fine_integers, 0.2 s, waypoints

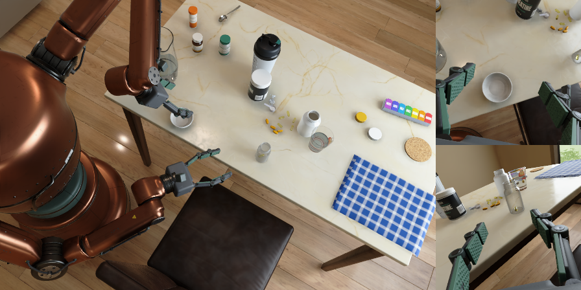R 610 319 55, 55 82 -15, 83 -56 -4, 80. L 398 402 168, 30 51 -80, 87 -49 1, 112. Camera 781 -117 1209, -17 39 -91, 86 50 6
61025,31868,5504,-17812,-9020,-14968,7955,39850,40197,16766,-23487,-13817,-7843,11197

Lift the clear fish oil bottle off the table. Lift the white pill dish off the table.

66088,36461,5053,-17397,-8869,-15832,7955,38684,39234,10223,-23132,-14663,-7097,11200
